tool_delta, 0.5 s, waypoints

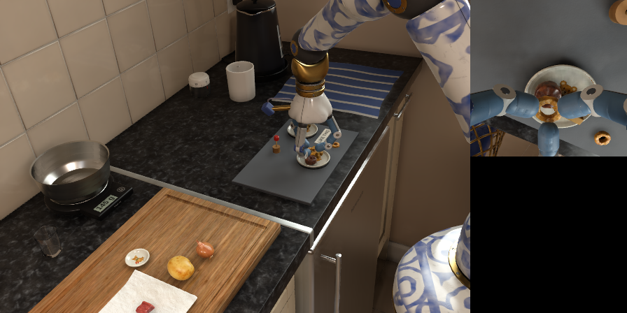R 112 617 916, 0 100 -1, 52 1 86, 19, tips 0 -18 133, 15 8 132, -16 9 132. Base. Camera 659, -5 56 83, 100 9 0

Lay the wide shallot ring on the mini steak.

R500500516500500500485t500503499i497497498m503498498
